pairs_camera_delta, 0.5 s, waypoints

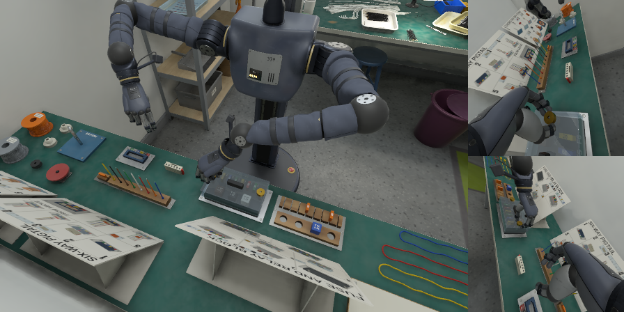R -285 -112 835, 2 62 78, 36 73 -58, 36, tips 15 21 124, 23 72 125, 7 73 126, -10 40 66, -21 39 59. L -77 68 843, 1 62 79, 98 -15 10, 22, tips 15 -27 124, 24 -64 126, 6 -63 125, -10 -40 66, -21 -39 60. Base. Camera 796, -2 -62 -79

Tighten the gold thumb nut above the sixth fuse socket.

R: position x=+0 y=+0 z=+0 grip=+1 thumb thumb_x=+0 thumb_y=+0 thumb_z=+0 index index_x=+1 index_y=+1 index_z=+0 ring ring_x=+0 ring_y=+0 ring_z=+0 little little_x=+0 little_y=+0 little_z=+0 | L: position x=-2 y=-1 z=+1 rotation rx=+0.6 ry=+20.2 rz=+25.3 grip=-22 thumb thumb_x=+4 thumb_y=-41 thumb_z=-18 index index_x=-3 index_y=+21 index_z=-8 middle middle_x=-1 middle_y=+18 middle_z=-9 ring ring_x=+0 ring_y=+0 ring_z=-5 little little_x=+1 little_y=-1 little_z=-5
